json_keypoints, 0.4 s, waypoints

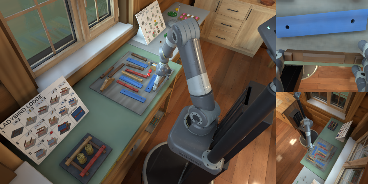R 418 -312 54, 0 0 -100, -1 -100 0, 152, tips 0 -86 177, 30 81 181, 0 91 177, -30 81 180. Base. Camera 104 614 1025, 31 -58 -75, -85 -52 4
{"arm": {"points": [418.3, -312.3, 174.3, 419.3, -226.2, 54.3, 417.7, -398.5, 54.4], "thumb": [0.0, -85.8, 177.5], "index": [30.3, 80.9, 180.7], "middle": [0.0, 90.9, 177.2], "ring": [-30.3, 80.7, 180.5]}, "base": [0.0, 0.0, 0.000]}

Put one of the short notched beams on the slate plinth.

{"arm": {"points": [438.7, -180.1, 211.9, 419.0, -103.5, 91.9, 458.7, -256.9, 92.0], "thumb": [0.0, -77.5, 180.5], "middle": [0.0, 76.7, 181.5], "ring": [-30.3, 80.2, 180.6]}}
